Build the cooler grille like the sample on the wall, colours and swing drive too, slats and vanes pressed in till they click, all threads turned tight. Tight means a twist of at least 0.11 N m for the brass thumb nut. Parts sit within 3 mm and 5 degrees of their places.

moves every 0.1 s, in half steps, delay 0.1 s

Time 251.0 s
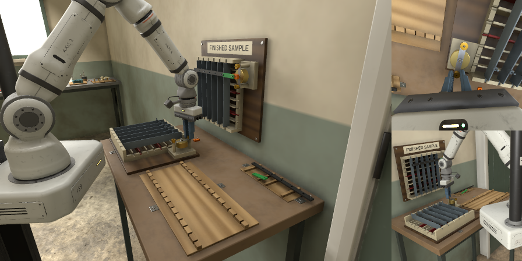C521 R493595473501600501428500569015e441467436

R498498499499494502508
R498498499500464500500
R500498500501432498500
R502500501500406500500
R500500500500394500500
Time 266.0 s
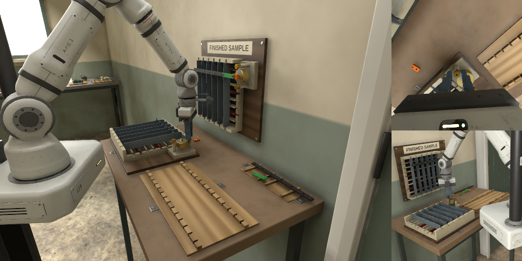C521 R493595473500600500502500400023e441467436

R500500500500388500500
R500500500500394500500
R500498500500416500500
R500498500500442500500
R500500500500470500500
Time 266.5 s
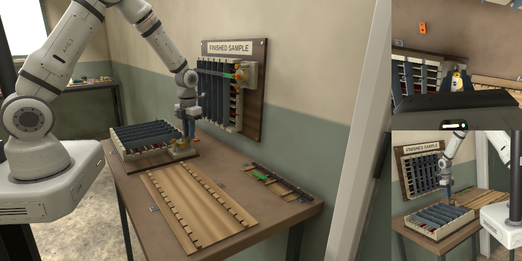C521 R493595473500600500573500431023e441467436

R500500500
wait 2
R500500500500500500477
R500500500500504500500
R500500500500516500500
R498500499500530500500
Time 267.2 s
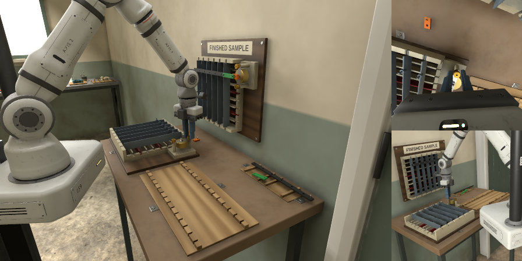C521 R493595473500600500577500437016e441467436

R497500501500538500500
R500500500500490500500
hold
hold
hold
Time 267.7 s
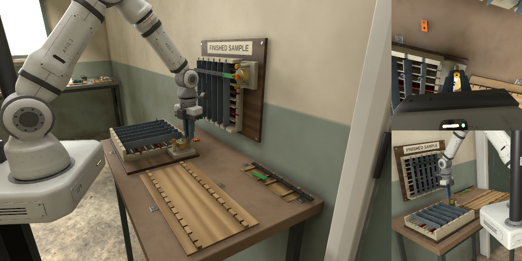C521 R493595473500600500574500432014e441467436

hold
R500500500500506500500
R500500500500512500500
R500500500500516500500
R500500500500516500500
R500500500500510500500
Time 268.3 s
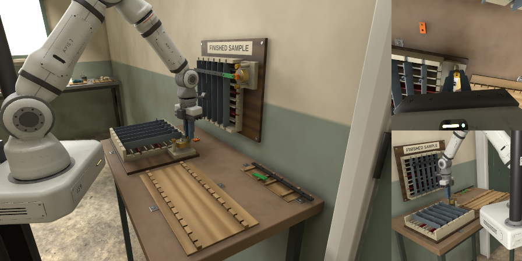C521 R493595473500600500568500427014e441467436

hold
hold
R500500500500502500516
hold
hold
hold
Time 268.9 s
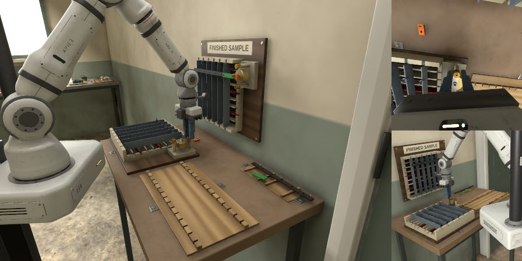C521 R493595473500600500566500425026e441467436

hold
hold
R500492500
R500482500
R501474514502502497500
R504474541507504492500
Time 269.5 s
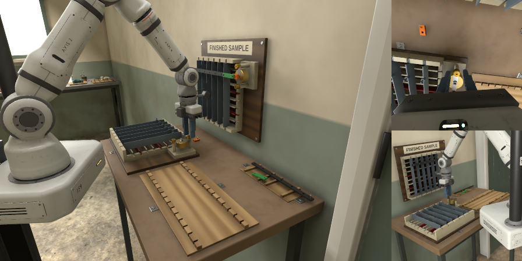C521 R493592473501600501566500425030e440466435

R508482570509506489500
R511492592512508484500
R512500602516510481500
R511504604517510480500
R509518591515508483500
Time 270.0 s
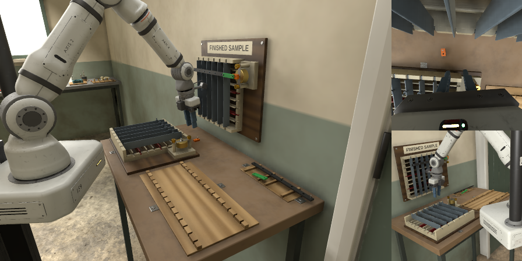C521 R496590498516598511559500419030e437468443

R508544570510506487500
R507558543507504492500
R502556520
R500544504
R500528500
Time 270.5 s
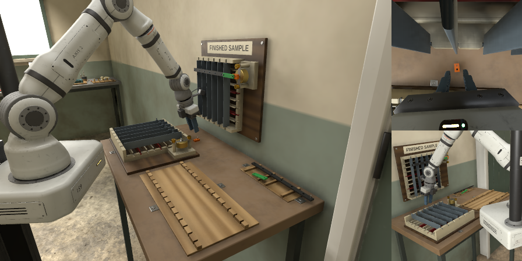C521 R497601508523596516557500418030e440475452

R500516500
R500506500
R498502499
hold
R500500500
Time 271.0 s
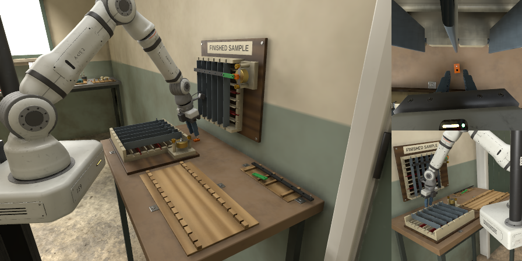C521 R497605508523596516557500418030e441478454

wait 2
R503510499
R506522501
R507530504
R508528507
R505522503
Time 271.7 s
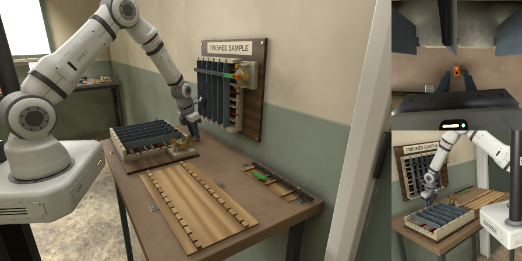C521 R498609509523596516557500418030e443481455

R503516502
R502508501
hold
R500500500
hold
hold
R500500500500500500470
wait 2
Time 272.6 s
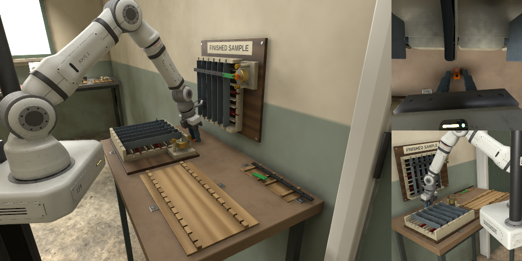C521 R499612509523596516557500418030e445483457

hold
hold
hold
R500492500
R500480500
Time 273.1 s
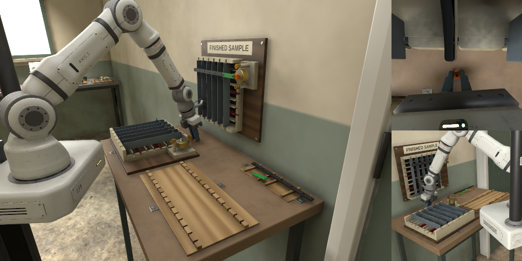C521 R499613509523596516557500418015e445483457

R500458500
R500430500
R499408497
R497398494
R495416488500492500500
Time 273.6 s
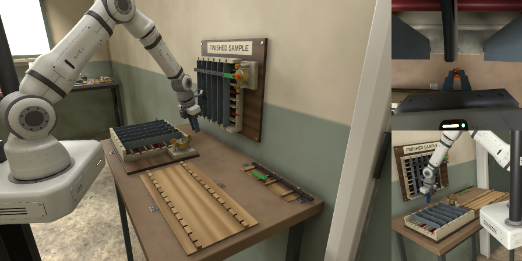C521 R499598509523596516557500418015e440476452

R492450482500478500500
R492482474500468500500
R492496470500464500500
R489498468500462500500
R487500467500462500500
